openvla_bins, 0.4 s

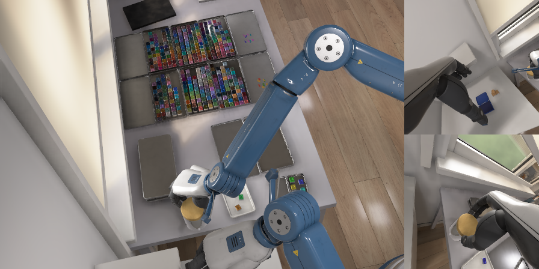R -28 230 1561, 9 56 83, -86 -37 34, 70, tips 21 20 177, 34 112 178, 9 110 178, -14 60 80, -31 60 73. L 66 293 1122, 10 55 83, 98 -21 2, 136, tips 22 15 175, 30 -149 177, 6 -149 178, -18 -150 173, -40 -147 146. Camera 1527, -10 -54 -83

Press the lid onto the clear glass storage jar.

128 127 127 128 128 128 103 128 128 128 128 128 128 128 128 128 128 128 128 128 128 128 128 128 128 128 128 128 255 128 128 128 128 128 128 128 128 128 128 128 128 128 128 128
